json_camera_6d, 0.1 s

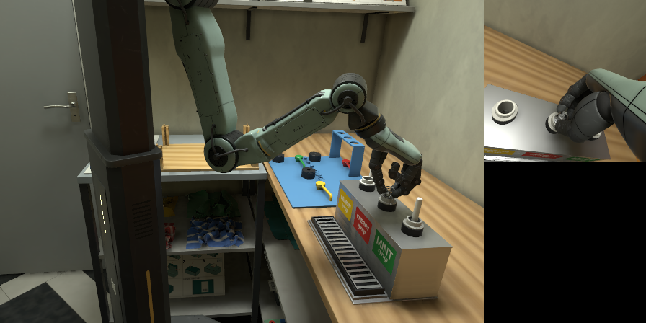R 351 63 799, 1 90 44, 98 7 -17, 11, tips 19 40 148, 31 72 150, 8 70 149, -13 51 67. Base. Camera 533, 3 -93 -37
{"arm": {"position": [0.351, 0.063, 0.799], "rotation": [0.185, -0.435, 0.881, 0.983, 0.070, -0.172], "gripper": 0.011, "thumb": [0.019, 0.040, 0.148], "index": [0.031, 0.072, 0.150], "middle": [0.008, 0.070, 0.149], "ring": [-0.013, 0.051, 0.067]}, "base": [0.000, 0.000, 0.000]}

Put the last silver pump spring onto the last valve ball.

{"arm": {"position": [0.352, 0.064, 0.799], "rotation": [0.185, -0.435, 0.881, 0.983, 0.069, -0.172], "gripper": 0.000, "thumb": [0.021, 0.049, 0.146], "index": [0.029, 0.066, 0.148], "middle": [0.008, 0.067, 0.148], "ring": [-0.013, 0.051, 0.067]}, "base": [0.000, 0.000, 0.000]}
